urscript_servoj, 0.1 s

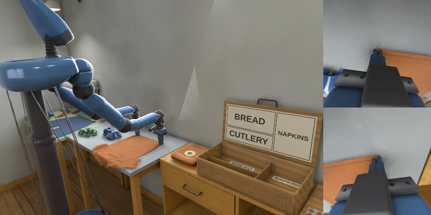R joints -2 34 59 0 -93 2, 630 -198 815, 0 0 -100, 0 -100 0, 4. L joints -13 37 54 0 -91 13, 631 89 815, 0 0 -100, 0 -100 0, 4. Torso joints 674. Base. Camera -470 -1396 1547, 66 70 -27, 71 -70 -7
servoj([-0.0341, 0.5877, 1.0384, -0.0048, -1.6250, 0.0385]) # right
rq_move(245) # right
servoj([-0.2243, 0.6467, 0.9346, 0.0048, -1.5805, 0.2219]) # left
rq_move(245) # left
set_torso([0.674])
set_base([0.000, 0.000, 0.0000])

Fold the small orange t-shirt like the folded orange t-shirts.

servoj([-0.0336, 0.6168, 1.0066, -0.0053, -1.6231, 0.0378]) # right
rq_move(246) # right
servoj([-0.2220, 0.6797, 0.8922, 0.0043, -1.5713, 0.2191]) # left
rq_move(255) # left
set_base([0.000, 0.000, 0.0003])
